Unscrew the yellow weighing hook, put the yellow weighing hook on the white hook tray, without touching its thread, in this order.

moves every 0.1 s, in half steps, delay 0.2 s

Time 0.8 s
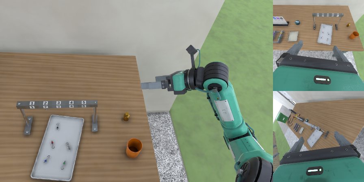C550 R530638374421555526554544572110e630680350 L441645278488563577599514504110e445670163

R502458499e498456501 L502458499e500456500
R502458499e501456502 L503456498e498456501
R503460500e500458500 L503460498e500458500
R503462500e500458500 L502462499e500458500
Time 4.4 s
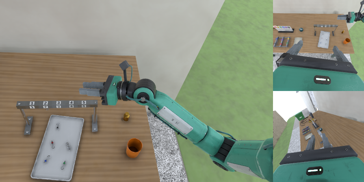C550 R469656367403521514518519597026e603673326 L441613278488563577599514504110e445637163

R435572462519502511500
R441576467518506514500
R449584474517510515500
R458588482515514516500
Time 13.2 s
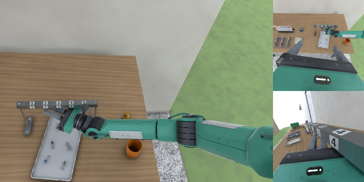C550 R437696373404492527527500596014e572662342 L441613278488563577599514504110e445637163

R522500498
R515502503
R507502502
hold
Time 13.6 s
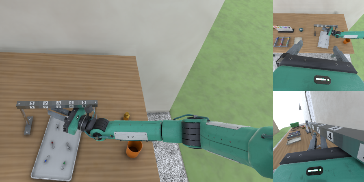C550 R440696372404492527527500596014e576663342 L441613278488563577599514504110e445637163

hold
R496500501
R487500503
R482500503
R484500505
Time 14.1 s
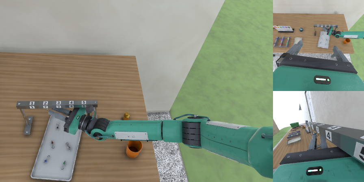C550 R439696373404492527527500596014e575662342 L441613278488563577599514504110e445637163

R491500505
hold
hold
hold
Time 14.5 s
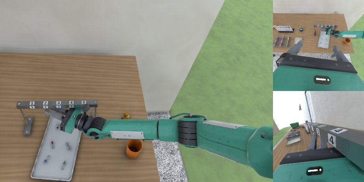C550 R436696373404491527527500596014e572662342 L441613278488563577599514504110e445637163

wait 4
R502502496500500500486
R501502494500504500500
R499500496500524503500
R498500501500546503500
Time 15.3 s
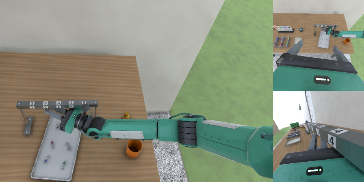C550 R436696372404492528528500596001e572662341 L441613278488563577599514504110e445637163

R501500504501564502500
R504502505500576500500e419540343
R506504508500586500500
R506506508500592500500
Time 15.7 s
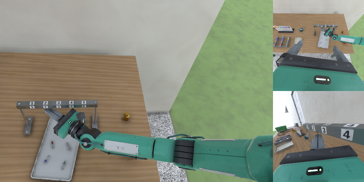C550 R436696373420491560560500580001e563674312 L442613278488563577599514504110e445637163

R506508505499580498500
R505510504499562498500
R507508502499536498500
R505508504499514498500
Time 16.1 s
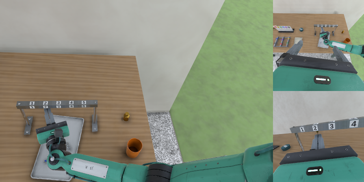C550 R437696373468490594595501532001e533662299 L441613278488563577599514504110e445637163

R505508504
hold
R505508504497500500513
R506506501
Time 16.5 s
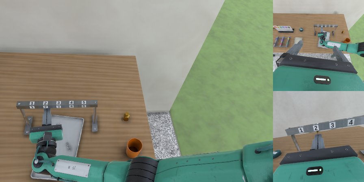C550 R437696373479490597598500521001e528659299 L441613277488563577599514504110e445637163

R503500498
R503496488
R505496481
R508502478500484500500
